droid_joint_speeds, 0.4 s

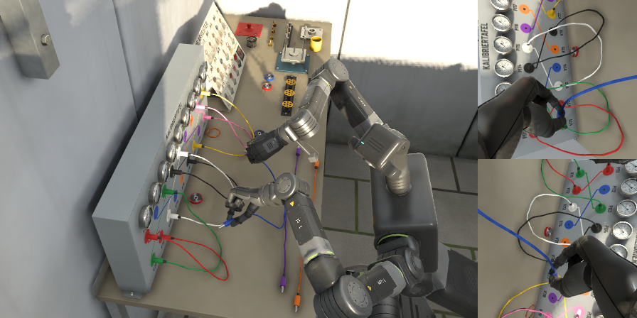R joints 146 32 -96 112 79 -81 14, 536 -104 150, 47 -52 -71, 63 76 -14, 2, tips 14 35 124, 18 58 126, 7 45 63, -10 43 56, -22 42 51. L joints 151 45 -102 113 80 -71 8, 559 173 163, 49 44 -75, -65 76 2, 2, tips 14 -35 124, 17 -58 126, 6 -45 62, -10 -43 56, -22 -42 51. Torso joints 111. Base. Camera 417 936 1182, 11 -70 -71, -99 -16 0

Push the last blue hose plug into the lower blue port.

[-0.15, -0.43, 0.10, -0.30, -0.08, 0.36, -0.20, 1.00, 0.003, 0.013, -0.006, 0.001, -0.012, -0.006, 0.000, 0.000, 0.000, 0.001, 0.001, -0.002, 0.000, 0.000, 0.000, -0.14, 0.33, 0.15, -0.25, 0.40, 0.43, -1.00, 1.00, 0.001, -0.013, -0.009, 0.003, 0.014, -0.008, 0.000, 0.000, 0.000, 0.000, 0.000, 0.000, 0.000, 0.000, 0.000, -0.002, 0.000, 0.000, 0.000]
